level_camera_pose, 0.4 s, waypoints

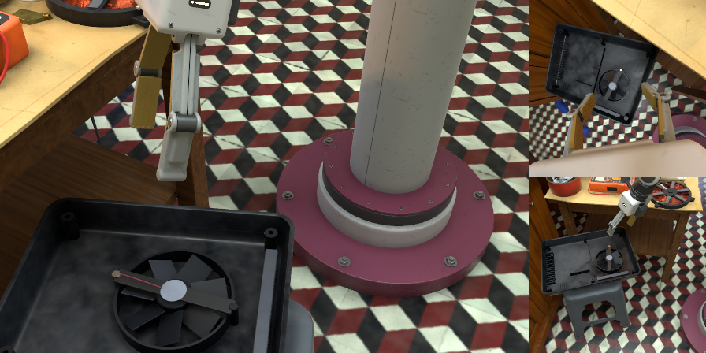R -104 382 452, -22 93 -28, -40 17 90, 100. Camera 1002, 0 69 72, 100 -1 0
R474595363478593472460517590100

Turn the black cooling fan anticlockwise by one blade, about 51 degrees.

R474595363478594472460517590100
